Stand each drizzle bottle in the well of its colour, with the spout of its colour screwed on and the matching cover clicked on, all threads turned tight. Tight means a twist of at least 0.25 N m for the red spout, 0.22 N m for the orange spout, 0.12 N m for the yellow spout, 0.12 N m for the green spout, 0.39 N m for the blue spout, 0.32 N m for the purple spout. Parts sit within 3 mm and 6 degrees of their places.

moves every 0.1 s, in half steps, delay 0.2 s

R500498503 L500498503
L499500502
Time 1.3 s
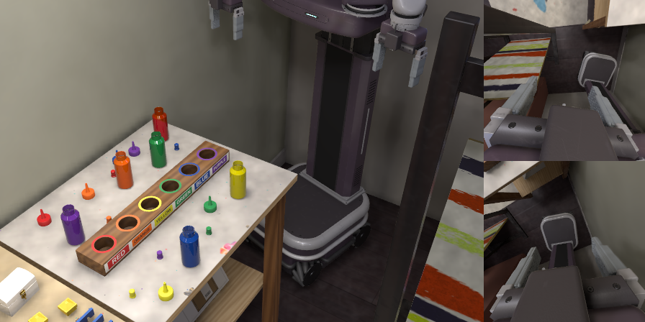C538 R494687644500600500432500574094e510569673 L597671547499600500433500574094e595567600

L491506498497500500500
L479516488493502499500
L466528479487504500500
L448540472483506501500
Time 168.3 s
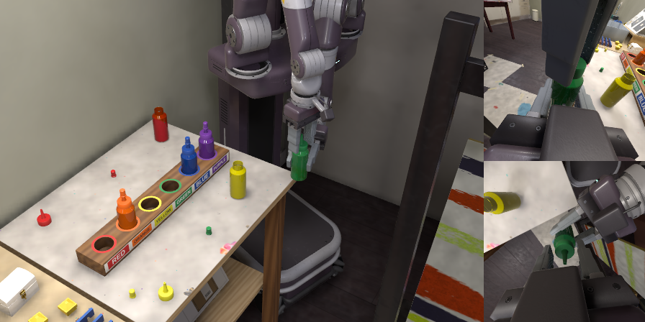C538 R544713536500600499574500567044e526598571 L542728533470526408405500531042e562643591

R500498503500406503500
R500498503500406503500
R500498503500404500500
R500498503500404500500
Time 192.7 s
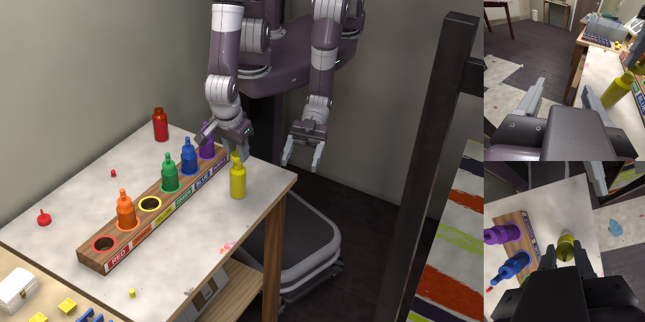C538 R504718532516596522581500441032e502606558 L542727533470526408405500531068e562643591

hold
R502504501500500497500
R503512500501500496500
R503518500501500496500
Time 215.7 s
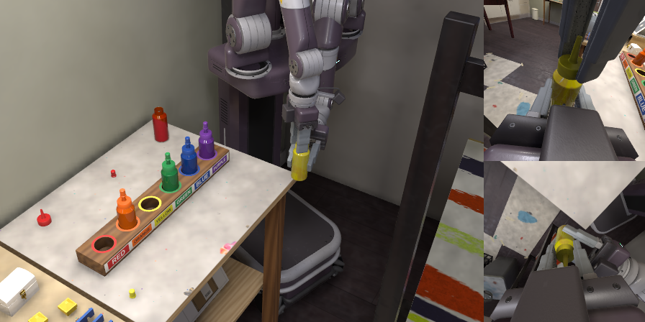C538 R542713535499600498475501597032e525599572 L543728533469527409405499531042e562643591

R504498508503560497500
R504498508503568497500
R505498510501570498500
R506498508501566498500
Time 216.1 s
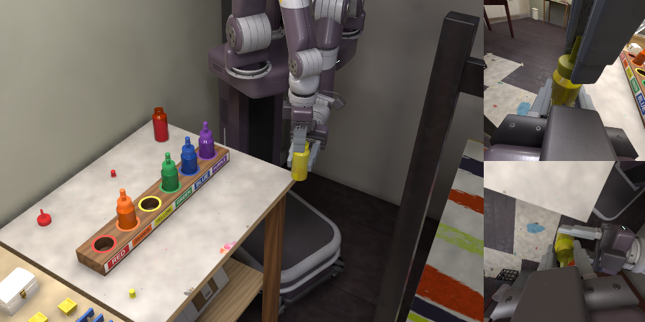C538 R542713536500600498519502598032e524599572 L542728533469527409405499531042e562643591

R499498502500482500500 L500498503500500500500
R498498499
hold
hold
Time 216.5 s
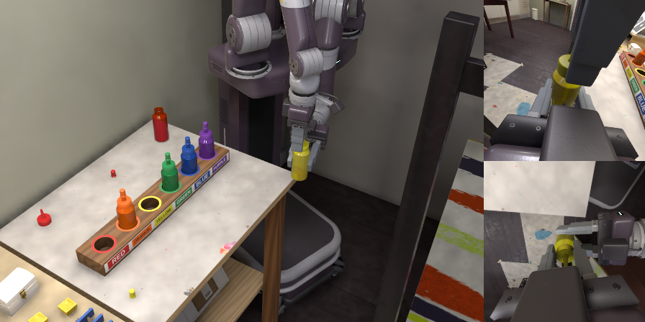C538 R542713536499600499526502597032e525599573 L543728533470527409405499531042e562643591

hold
R500498503500506500500
R500498503500512500500
R500498503498510499500
hold
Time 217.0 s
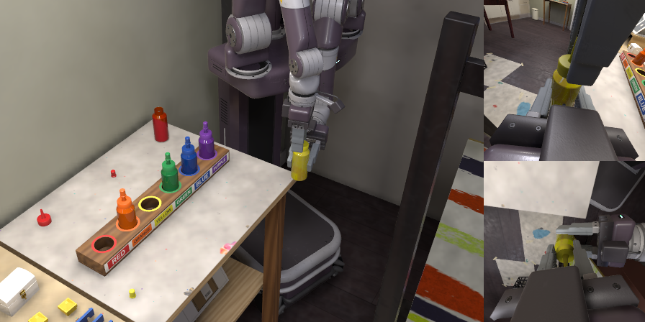C538 R542713536499600499526501597032e525599572 L542728533469527409405499532042e562643591

R500498503
hold
L502498501500498500527
hold
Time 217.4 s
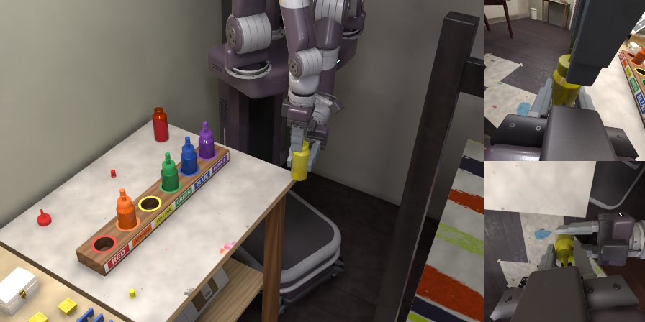C538 R542713537499600498530502595032e524599573 L542728533469527409405499532042e562643591

L500498503
hold
hold
R497498495500502500500
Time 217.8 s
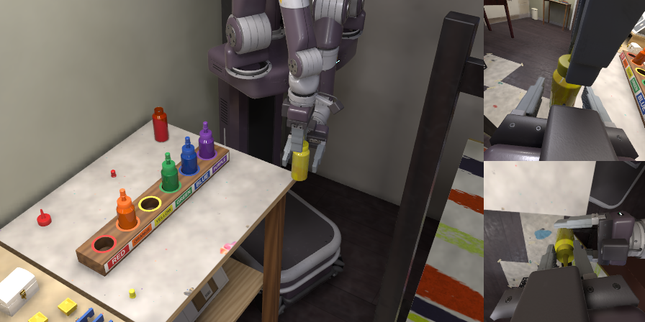C538 R542713536500600498530502595032e524599573 L542728533469527409405499532069e562643591

R494498482500506500500
R487498466500510500500
R480498452499514502500
R473498443499518502500
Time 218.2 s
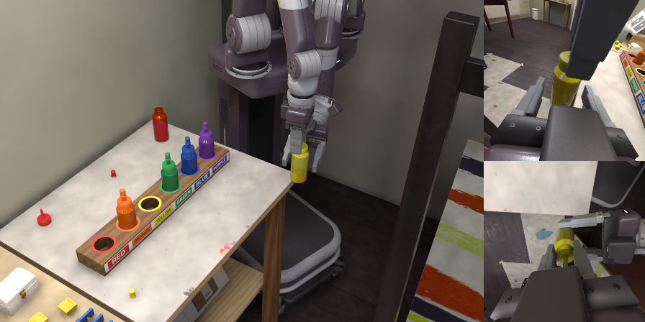C538 R541713532500600499534501594032e524600570 L542728533470527409405499531069e562643591

R461496444499520502500
R433494456499528502500
R403492472497536500500
R388490486497540500500
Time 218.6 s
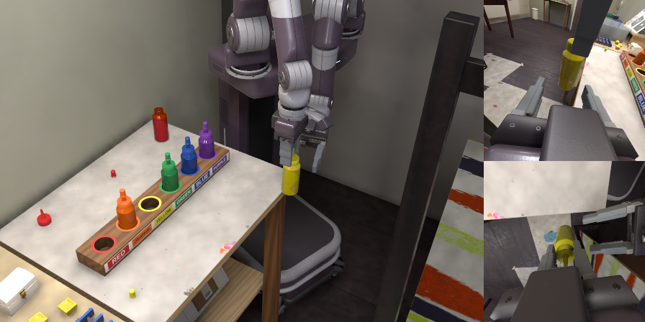C538 R534713521499600499547501588032e522602564 L543728533469527409405499531069e562643591

R386490495499540502500
R386492498500540503500
R386492498500540503500
R385490497500538503500
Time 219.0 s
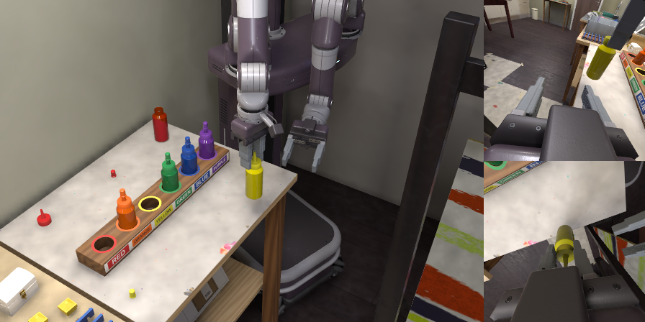C538 R510711517500600499571501571032e511601563 L542728533469527409405499531069e562643591

R386490495500536503500
R386492498500536503500
R386492498499534502500
R386492498499532502500
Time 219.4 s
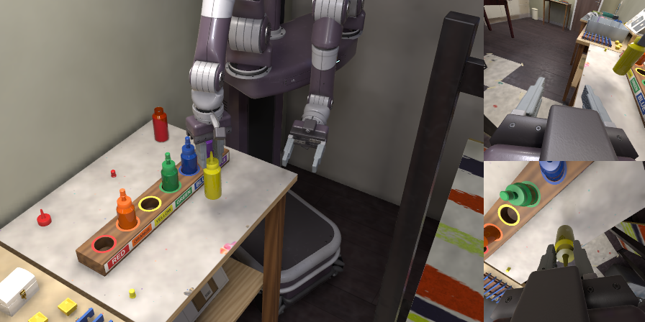C538 R484710515500600499588500547032e499602562 L542728533469527409405499531069e562643591

R386492498502530501500
R393496496500526503500
R408504498499522502500
R442510500499514502500
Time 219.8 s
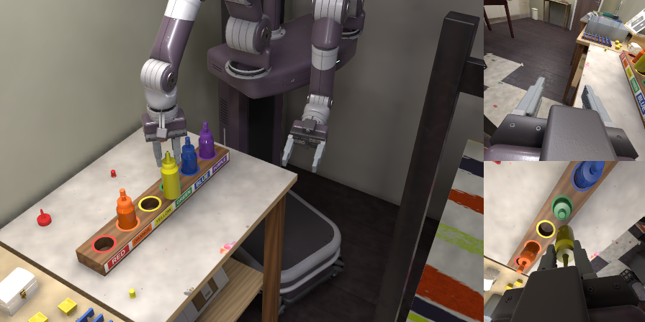C538 R456709513500600499597500523032e484607559 L542728533469527409405499531069e562643591

R473514501500506503500
R493508502
hold
R502498501
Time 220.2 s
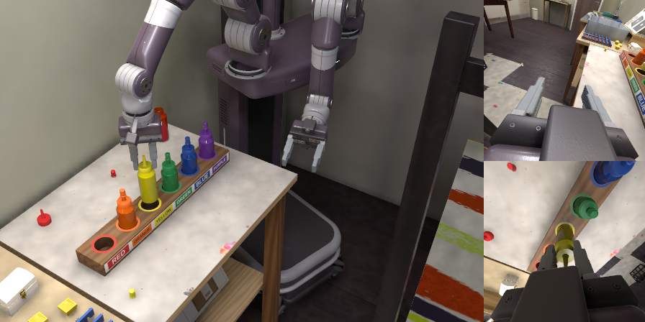C538 R448712513500600499599500517032e479611558 L542728533469527409405499531069e562643591

hold
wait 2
R502502501
R501508498
R501512498497500500500
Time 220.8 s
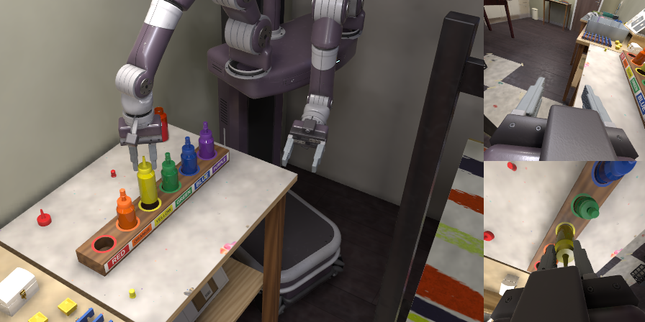C538 R448712513500600499599501517032e479611558 L542728533469527409405499531069e562643591

R501512498
R502514501
R502514501
R502508501
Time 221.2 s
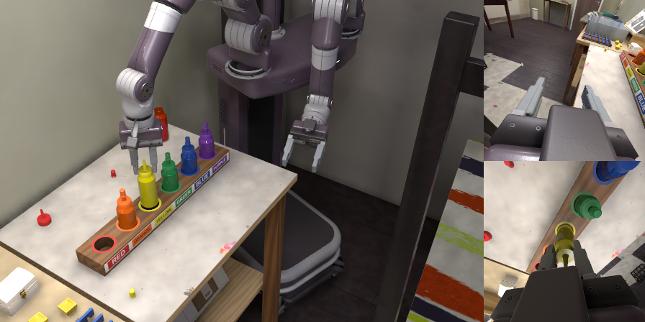C538 R448714512499600498599501517032e478612557 L542728533470527409405499531069e562643591

hold
hold
hold
R500506503
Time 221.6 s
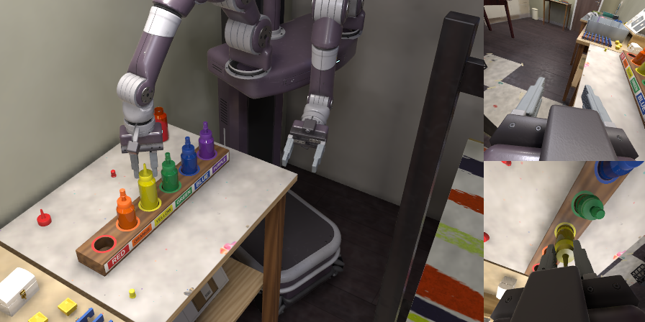C538 R448717512499600498599501517032e478613556 L542728533470527409405499531069e562643591

R500516503
R502522504
R502524504
R502518501
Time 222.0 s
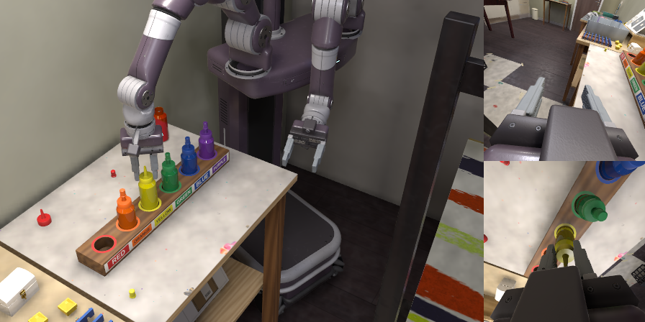C538 R448719512500600498599501517032e477614555 L542728533470527409405499531069e562643591

R502512501
R500508503
R500504503500500500515
hold
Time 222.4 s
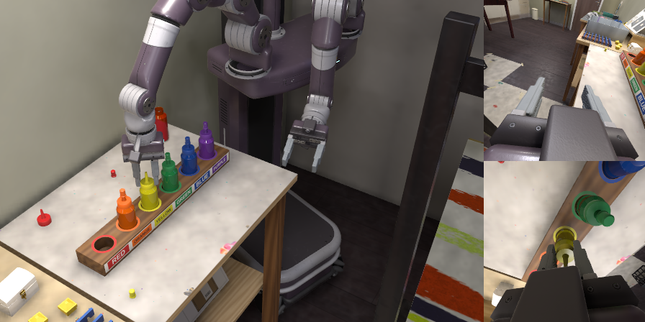C538 R448723512499600498599501517032e476617554 L542728533469527409405499531069e562643591

hold
hold
R502494501
R502486501
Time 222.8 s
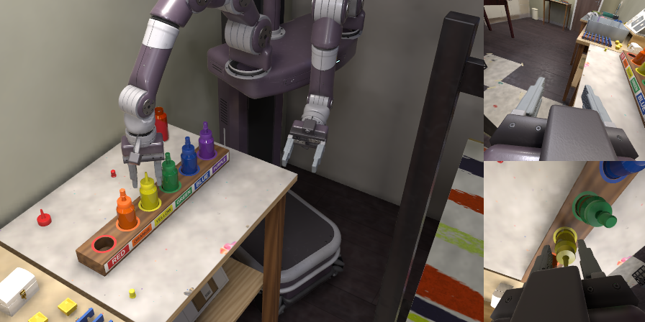C538 R448724512500600499599501517047e476617553 L542728533470527409405499531069e562643591

R500478503
R500462503
R501448498500496500484
R511458475499478502500
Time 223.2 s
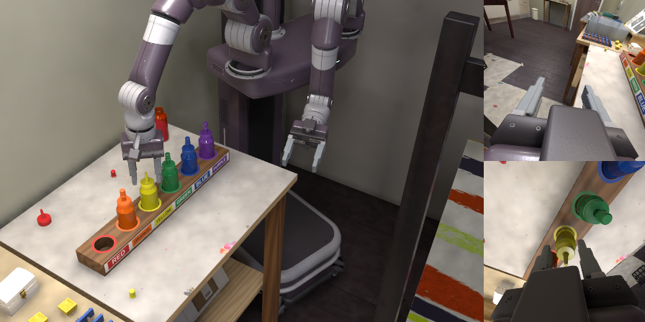C538 R448721512499600498599501517047e477616554 L542728533470527409405499531069e562643591

R523478451496456505500
R526502438494434508500
R526520433491416511500
R524526431490408512500
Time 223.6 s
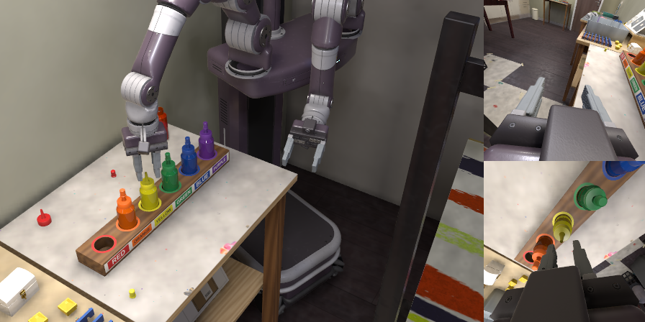C538 R451714504497600496592504540031e480613554 L542728533470527409405499531069e562643591

R524528431490406515500
R516530429490408518500
R507530427492410519500
R499532423492408522500
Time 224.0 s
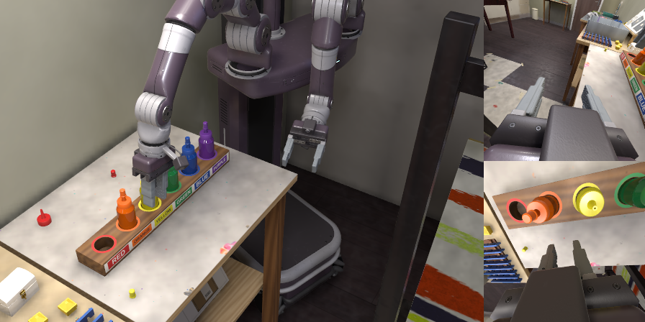C538 R457720489493599486544515588031e483619547 L542728533470527409405499531069e562643591

R492532423492412525500
R485532422494412529500
R479532422494412532500
R474532423494412535500
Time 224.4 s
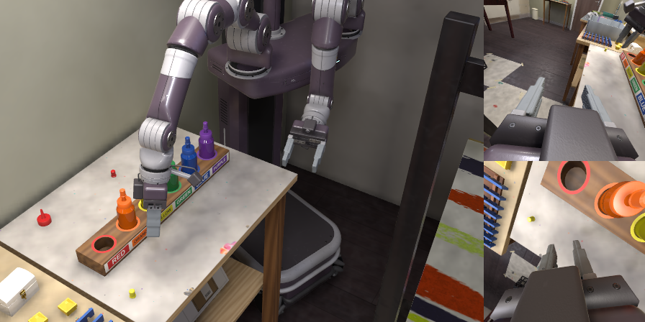C538 R456729469489596474467521592031e483633537 L542728533470527409405499531069e562643591

R470532422496414536500
R470530424496426533500
R469528429495440530500
R476520451497466519500
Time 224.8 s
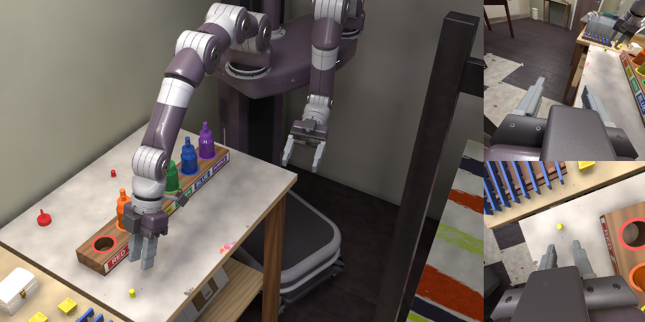C538 R451735454486592465419509558031e481645532 L542728533470527409405499531069e562643591

R487510476498486509500
R492502491
hold
hold
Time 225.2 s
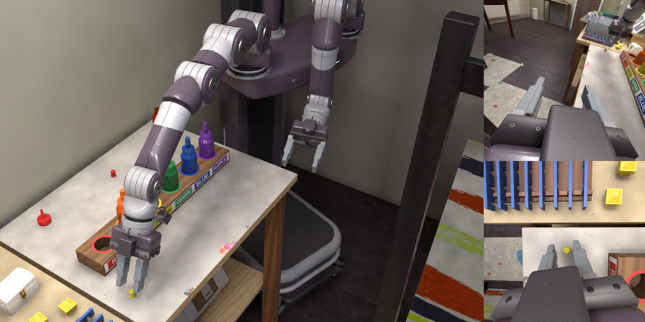C538 R446739444484590460407500537031e480663528 L542728533469527409405499531069e562643591

hold
R500510506
R502522507
R502528507
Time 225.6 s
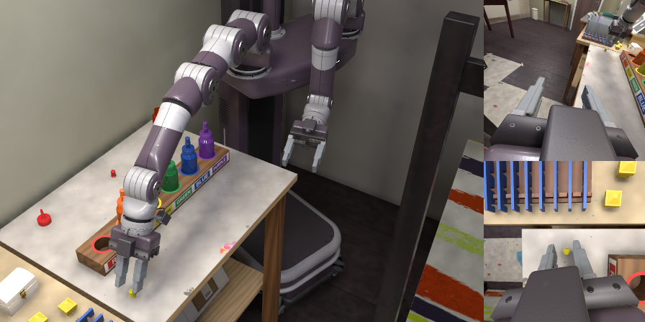C538 R446740444483590459407500538031e480663528 L542728533469527409405499531069e562643591

R502528504
R500516503
R502506504
hold
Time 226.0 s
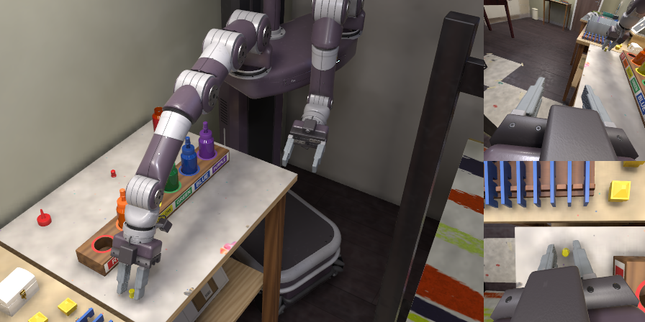C538 R446746444483590460407500538031e480668528 L542728533469527409405499531069e562643591

R502498504
R500498503500500500469
hold
hold
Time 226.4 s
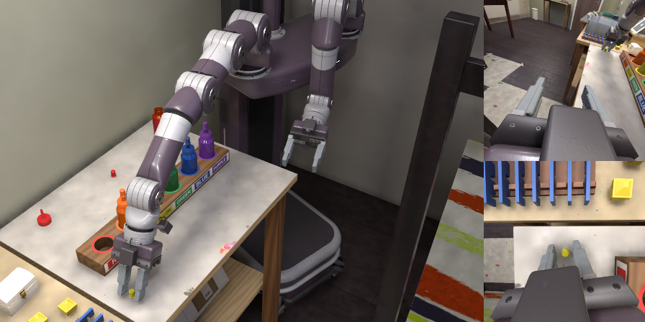C538 R447747444483590460407500538016e480669528 L543728533469527409405499531069e562643591

hold
R502494504
R502486504
R500474506
R501452511
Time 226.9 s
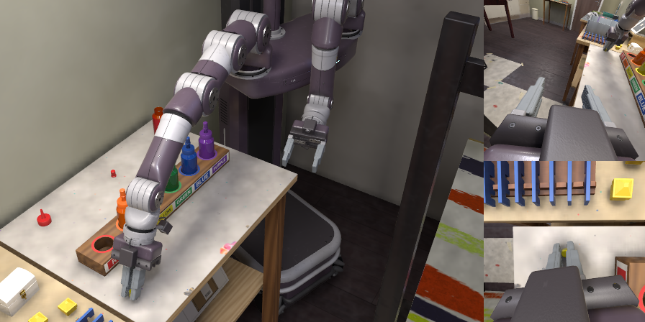C538 R447747444483590460407500538012e480668528 L542728533469527409405499531069e562643591

R502432520
R502418538500502500500
R504416561501504498500
R505428583501506498500
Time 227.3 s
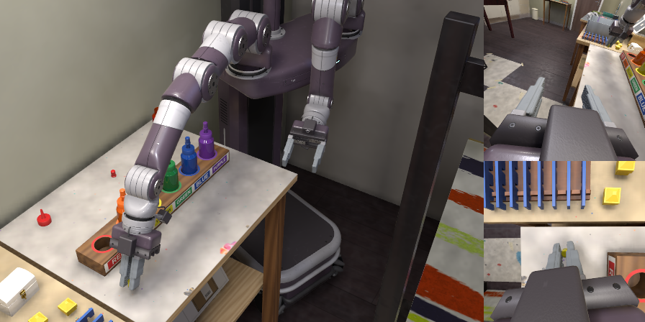C538 R446738446483590459407500538012e480657529 L542728533469527409405499531069e562643591

R504444598501508498500
R504456603501508498500
R504462603503508500500
R504462606503510500500
